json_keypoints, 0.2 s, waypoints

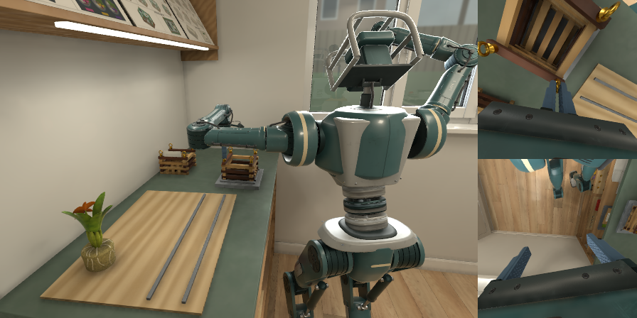R 302 -183 457, 0 0 -100, 0 100 0, 110. L 418 432 149, 0 0 -100, -100 1 0, 8. Base. Camera -757 493 550, 94 -10 -34, -12 -99 -2
{"right": {"points": [301.4, -182.8, 577.4, 301.5, -247.8, 457.4, 301.5, -117.8, 457.4]}, "left": {"points": [417.8, 431.8, 269.1, 404.1, 432.3, 149.1, 431.8, 432.1, 149.1]}, "base": [0.0, 0.0, 0.000]}

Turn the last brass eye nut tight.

{"right": {"points": [301.7, -182.6, 577.5, 301.7, -247.6, 457.5, 301.7, -117.6, 457.4]}, "left": {"points": [418.9, 431.7, 269.1, 406.4, 434.8, 149.1, 431.9, 429.2, 149.1]}, "base": [0.2, 0.0, 0.000]}
